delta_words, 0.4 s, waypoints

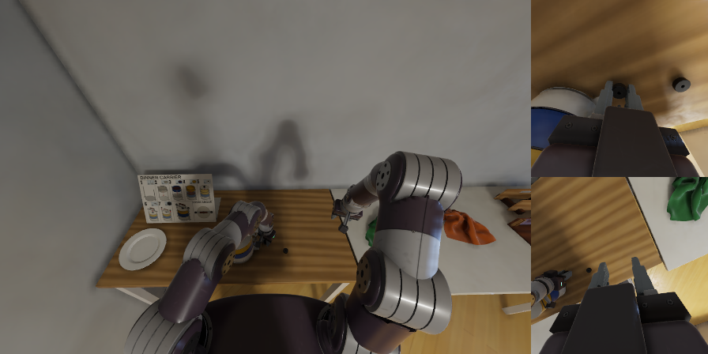R 313 642 418, 9 96 28, 95 0 -30, 44. L 0 923 448, 0 100 -1, 83 0 -55, 26. Base. Camera 956, 0 70 72, 100 0 0

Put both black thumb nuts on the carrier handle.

R left 50 down 46 near 2 tipnear 4 ccw 25 tipright 4 L up 81 near 1 tipaway 0 close 26 B500500500
